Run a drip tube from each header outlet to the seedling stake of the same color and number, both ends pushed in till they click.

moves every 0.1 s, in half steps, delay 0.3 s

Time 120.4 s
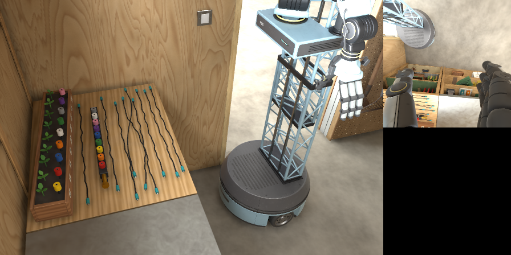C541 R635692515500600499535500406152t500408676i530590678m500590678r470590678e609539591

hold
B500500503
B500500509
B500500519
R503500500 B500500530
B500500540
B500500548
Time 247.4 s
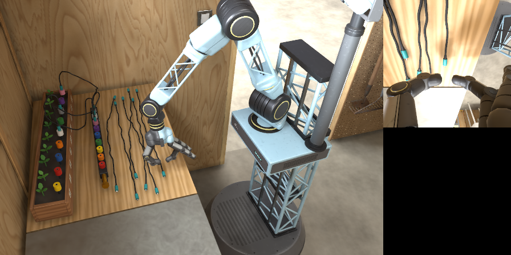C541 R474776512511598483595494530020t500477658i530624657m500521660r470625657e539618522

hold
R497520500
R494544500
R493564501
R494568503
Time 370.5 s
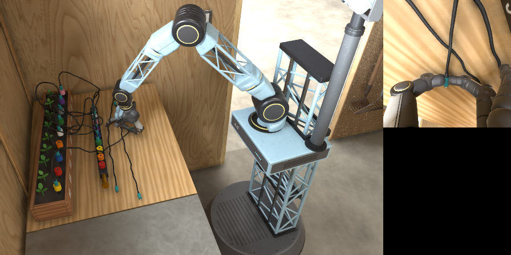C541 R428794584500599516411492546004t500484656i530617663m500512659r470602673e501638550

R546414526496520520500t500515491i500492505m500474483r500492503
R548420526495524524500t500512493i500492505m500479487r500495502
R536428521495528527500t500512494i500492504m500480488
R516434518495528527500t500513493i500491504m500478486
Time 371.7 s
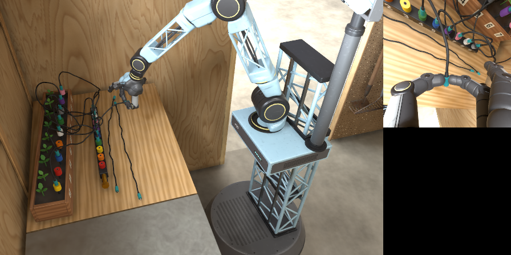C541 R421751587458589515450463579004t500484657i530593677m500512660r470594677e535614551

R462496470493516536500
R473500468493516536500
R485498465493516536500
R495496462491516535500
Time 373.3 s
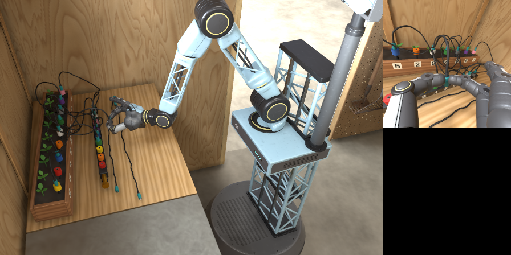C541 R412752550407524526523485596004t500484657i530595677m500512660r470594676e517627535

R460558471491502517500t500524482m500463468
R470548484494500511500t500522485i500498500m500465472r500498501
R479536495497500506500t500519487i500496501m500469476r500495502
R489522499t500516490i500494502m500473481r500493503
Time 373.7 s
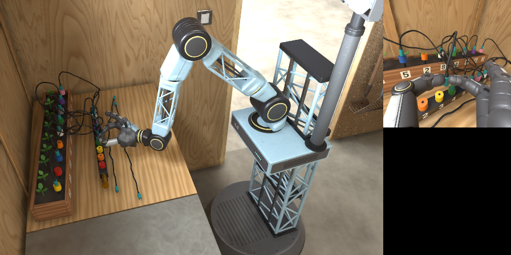C541 R403764541404511527527498596004t500484657i530594677m500512660r470594676e499644528

R494514500t500513492i500495502m500478486
Rt500512493i500499501m500480487r500499500
Ri500503499r500503498
Ri500504498r500505498
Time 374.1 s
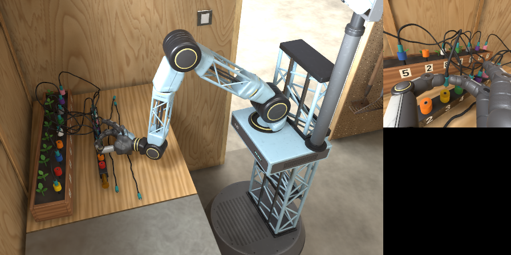C541 R400769540404509527527500596004t500484657i530590678m500512660r470589679e494650526

hold
R500506500i500503499r500503499
R500516500
R500524500500498500500
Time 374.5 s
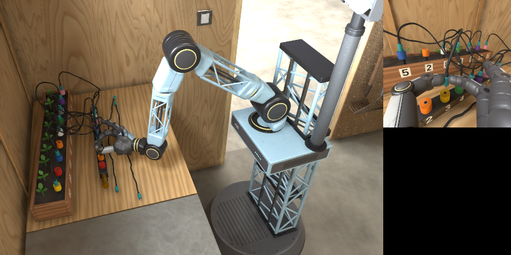C541 R400769540404509527527500596005t500484658i530592677m500512660r470592677e494651526

R500522500
R500516500
R500512500
R500514500
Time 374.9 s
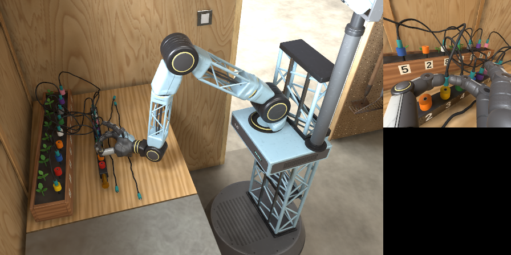C541 R400773540404509526527500596005t500484658i530594677m500512660r470593677e492653526

R499514501
R497512500t500513492m500478486r500501499
Rt500515491i500501500m500475483
Rt500518488m500471479
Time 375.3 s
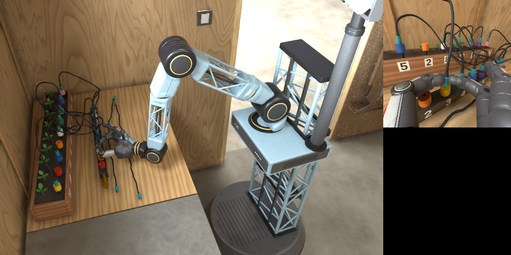C541 R400776540404509526526500596005t500484658i530594677m500512660r470593677e490656526

Rt500520486m500468475
Rt500522484m500465472
Rt500524482m500463468
Ri500500499
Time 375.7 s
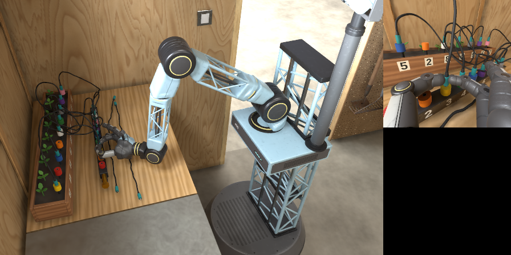C541 R400776540404509526526500596005t500484658i530595677m500512660r470594676e490656526

R501508501
hold
R501514501
R501520501
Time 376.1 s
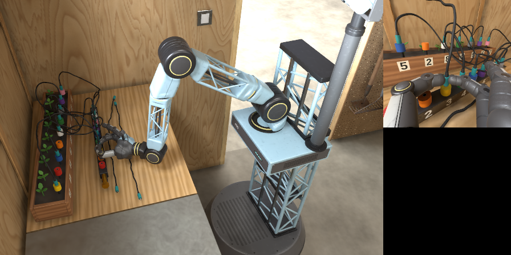C541 R400776540404509526526500596004t500484657i530595676m500512660r470594676e490656526

R501530501
R501538501
R501536501
R501526501
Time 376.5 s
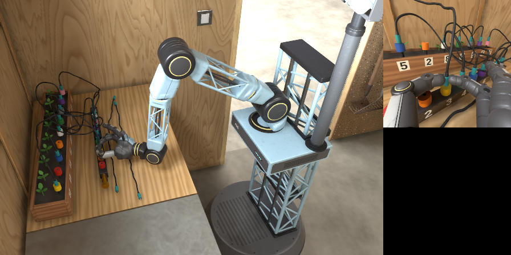C541 R400777540404508526526501596004t500484657i530595676m500512660r470594676e489658525

R501516501
R501502501
R501496501
R501492501
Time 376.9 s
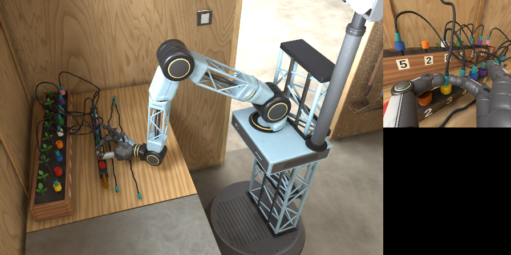C541 R399778540404509526526501596004t500484657i530595676m500512660r470594676e488659525

R501492501
hold
hold
hold
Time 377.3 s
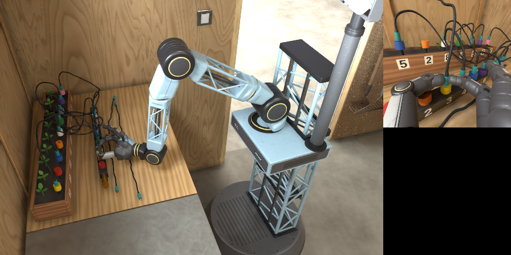C541 R399778540404510526526500596004t500484657i530595676m500512660r470594676e489657526

hold
Rt500522485i500499501m500465472
Rt500511494m500482490
Rt500499500i500500499m500499500
Ri500500499m500500501
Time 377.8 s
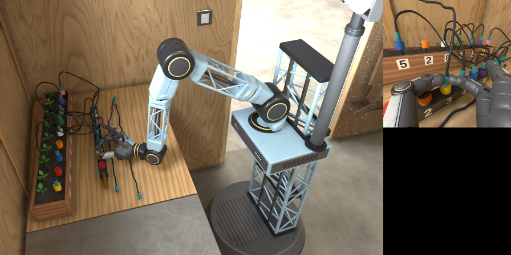C541 R399778540404509526526500596004t500484657i530595676m500512660r470594676e489657526

Rm500500499
R499498501t500499499i500501500m500500499
Rt500498500i500503499m500502499r500502499
Rt500495500i500507497m500507499r500507497
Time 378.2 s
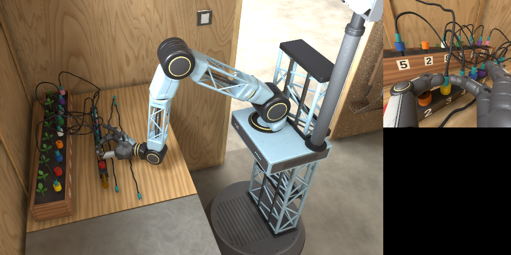C541 R400777540404509526526500596007t500482658i530594675m500513661r470594676e489657526

Rt500493500i500517491m500509499r500518490
Ri500520489m500506500r500520488
Rt500499500i500518488m500501500r500519488
R509500498t500498500i500511491m500502500r500513491
R517500495t500495500m500505500r500508494
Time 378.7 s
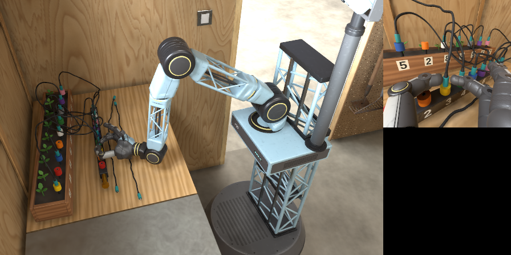C541 R400777541404509526526500596020t500477657i530607670m500520660r470606670e489657526

R526496493t500492500i500503497m500509500
R530490491500500497500t500490501i500503497m500510500r500502498
R529482493499500493500t500489505m500511503
R524474494496500487500t500488509i500505496m500511508
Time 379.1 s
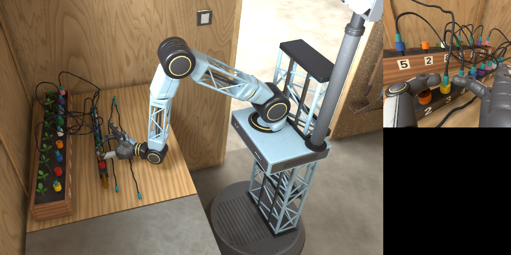C541 R402777540404509526526500596027t500473657i530617663m500524660r470623659e490656525

R520468495495500486500t500489513i500506495m500512513
R517466495495500483500t500490513m500510513
R516466496495500483500i500505496
R516466496495500483500i500505496
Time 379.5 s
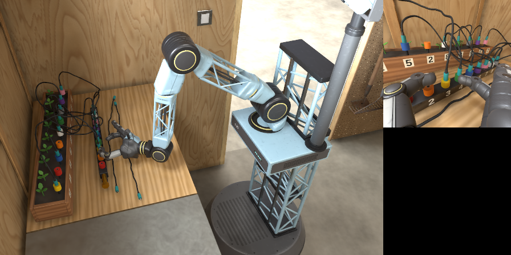C541 R407773538404514526526500597050t500462662i530616665m500536664r470624657e495650526

R517466495496500484500i500505496
R516466494495500483500i500504496
R517464495495500483500
R519460497495500483500i500503497
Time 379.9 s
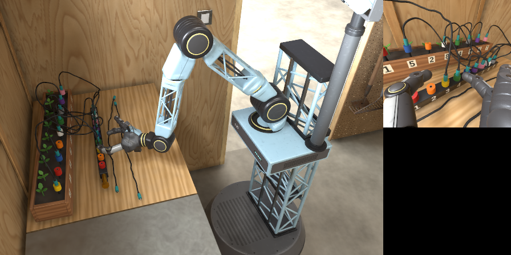C541 R411767538407526525526500596071t500452675i530620661m500546676r470624657e505637530

R523454495494500478500i500505496
R526444493493500471500
R524440497490500468500i500503497
R518446502484500471500
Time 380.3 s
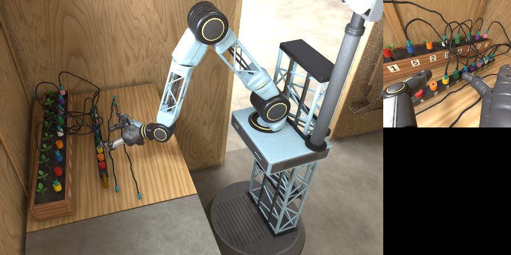C541 R415758536411539524526500596070t500452675i530621660m500546677r470625657e522623536

R501470510477500475500
R479500522471498483500e516490526
R469520531468498486500t500502496m500497496e486502529
R470522533468498480500t500506491m500493491
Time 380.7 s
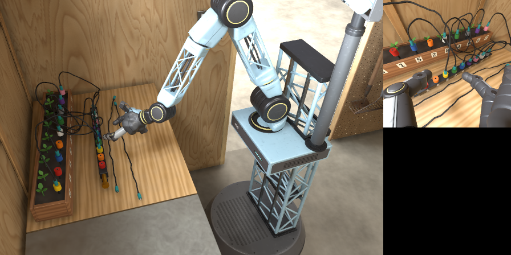C541 R420748536421558520527503596070t500453675i530625657m500546677r470625657e540613542

R476508527470498476500t500509486m500491486
R482492513469498475500t500510487m500491488
R490482501469498475500t500509491m500491493
R502476487471500475500m500490497
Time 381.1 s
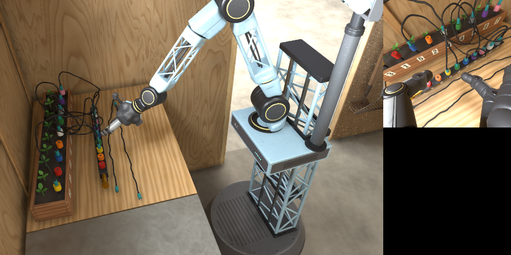C541 R414751542429571505527521594059t500457669i530625657m500540670r470625657e537613549

R514476477473504473500t500503498m500490499
R526480466474510472500t500502500m500494499
R536486465479514471500t500505502m500495500
R543492458483518469500t500507501
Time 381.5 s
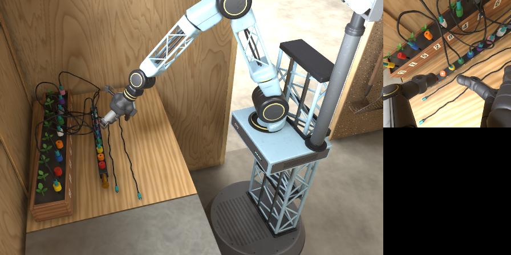C541 R413748542442581490532534589038t500468657i530625657m500530661r470625657e538613551

R548498446486520470500t500505501
R551502434487520471500t500504500
R554508426489522470500t500499500m500498500
R559512419490524471500t500505497i500496504m500489495r500496503
